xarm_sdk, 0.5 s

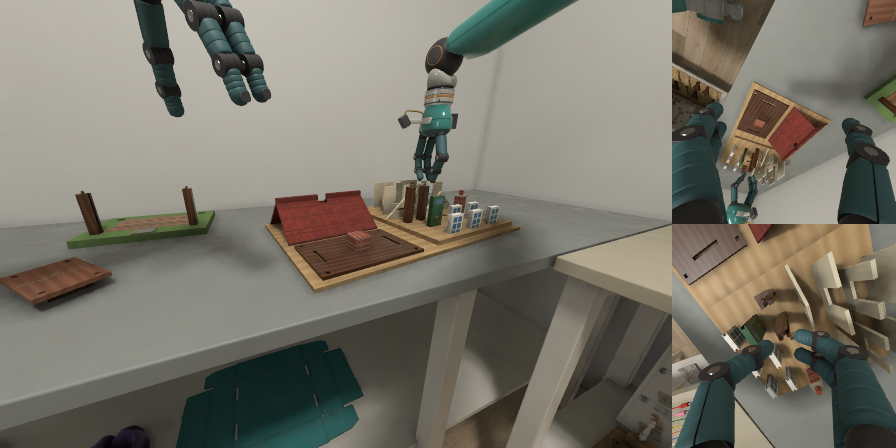R 380 -613 130, 0 0 -100, 74 -67 0, 22, tips 0 -20 146, 12 19 147, -12 19 146. L 440 -160 238, 4 -25 -97, 99 17 0, 126, tips 0 75 145, 12 -74 147, -12 -74 147. Base. Head -46 18. Camera 159 -67 183, 66 -68 -31, -72 -70 0
right.set_servo_cartesian([380.3, -613.2, 129.8, 179.9, -0.3, 48.0])
right.set_gripper_position(150)
right.move_thumb(0.0, -20.2, 145.5)
right.move_index(11.5, 19.3, 146.8)
right.move_middle(-11.5, 18.9, 146.5)
left.set_servo_cartesian([440.4, -159.9, 238.3, 179.8, 14.7, 99.5])
left.set_gripper_position(850)
left.move_thumb(0.0, 75.1, 145.4)
left.move_index(11.5, -74.0, 146.6)
left.move_middle(-11.5, -74.0, 146.6)
base.move(0.0, 0.0, 0.0)
head.move(-45.8, 18.0)

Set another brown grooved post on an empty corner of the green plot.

right.set_servo_cartesian([379.4, -613.8, 126.1, 180.0, -0.1, 48.1])
right.move_thumb(0.0, -20.0, 145.5)
right.move_index(11.5, 19.8, 147.3)
right.move_middle(-11.5, 19.1, 146.4)
left.set_servo_cartesian([440.8, -159.7, 238.5, 179.8, 14.7, 99.5])
base.move(0.3, 0.2, 0.0)
